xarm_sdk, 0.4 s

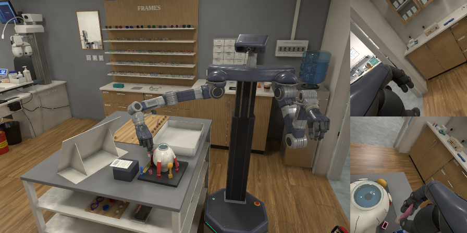R 463 -562 1032, -5 6 -100, 80 60 0, 9, tips 15 32 124, 24 54 125, 6 58 125, -10 42 59, -21 41 54. L 476 266 1171, 39 1 -92, -92 -10 -39, 39, tips 15 -20 124, 24 -74 125, 6 -73 125, -10 -40 66, -22 -39 59. Base. Camera 1564 -200 1688, -91 -17 -38, -18 98 -2
right.set_servo_cartesian([463.1, -562.3, 1032.1, -179.9, -4.3, 127.1])
right.set_gripper_position(80)
right.move_thumb(14.6, 32.1, 124.3)
right.move_index(23.7, 54.3, 125.4)
right.move_middle(5.8, 58.0, 125.3)
right.move_ring(-9.7, 41.5, 59.5)
right.move_little(-21.1, 40.9, 53.8)
left.set_servo_cartesian([475.9, 265.9, 1171.5, -157.1, -1.5, -84.4])
left.set_gripper_position(342)
left.move_thumb(14.8, -19.8, 124.4)
left.move_index(24.3, -73.5, 125.5)
left.move_middle(6.4, -73.4, 125.3)
left.move_ring(-10.0, -40.4, 66.2)
left.move_little(-21.7, -38.8, 59.5)
base.move(0.0, 0.0, 0.0)

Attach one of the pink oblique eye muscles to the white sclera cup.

right.set_servo_cartesian([465.8, -556.2, 955.2, -179.9, -4.2, 127.1])
right.set_gripper_position(0)
right.move_thumb(14.4, 36.7, 123.3)
right.move_index(23.4, 53.2, 125.0)
right.move_middle(6.3, 53.6, 123.7)
right.move_ring(-9.8, 41.5, 59.4)
right.move_little(-20.7, 40.9, 53.9)
left.set_servo_cartesian([476.5, 265.6, 1171.2, -157.1, -1.5, -84.4])
left.set_gripper_position(344)
left.move_index(24.3, -73.6, 125.4)
left.move_middle(6.3, -74.0, 125.3)
left.move_ring(-10.0, -40.4, 66.3)
left.move_little(-21.5, -39.3, 59.2)
base.move(-0.1, 0.0, 0.0)
